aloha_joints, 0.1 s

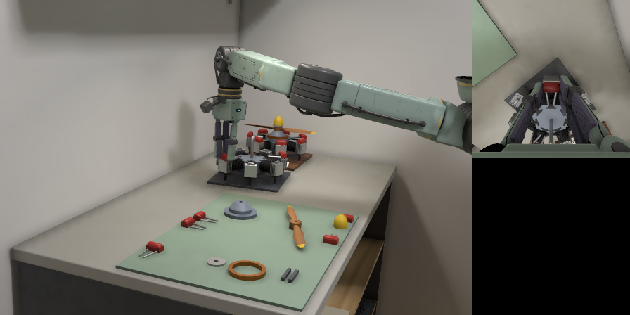R joints -28 101 90 71 80 93 -102, 839 -85 88, 0 0 -100, 85 -53 0, 29. Torso joints 618. Base. Camera 260 1296 442, 36 -90 -24, -92 -38 5
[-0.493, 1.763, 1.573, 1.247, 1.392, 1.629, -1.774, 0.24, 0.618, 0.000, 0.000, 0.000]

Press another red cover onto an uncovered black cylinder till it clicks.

[-0.491, 1.747, 1.585, 1.249, 1.402, 1.615, -1.774, 0.14, 0.618, 0.000, 0.000, 0.000]
